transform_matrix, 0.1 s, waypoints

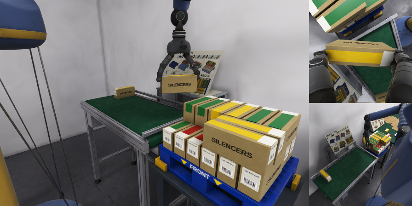R 454 -648 246, 1 0 -100, -51 86 0, 152, tips 0 -97 173, 15 96 174, -15 96 174. Base. Camera -343 -879 372, 87 39 -30, 41 -91 -2
matrix: -0.858 -0.514 0.007 0.454 -0.514 0.858 0.001 -0.648 -0.006 -0.003 -1.000 0.246; gripper: 0.152; thumb: 0.000 -0.097 0.173; index: 0.015 0.096 0.174; middle: -0.015 0.096 0.174
base: 0.000 0.000 0.000

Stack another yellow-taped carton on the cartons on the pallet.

matrix: -0.995 -0.095 0.006 0.369 -0.095 0.996 -0.003 -0.690 -0.006 -0.003 -1.000 0.255; thumb: 0.000 -0.068 0.182; index: 0.015 0.071 0.182; middle: -0.015 0.071 0.183
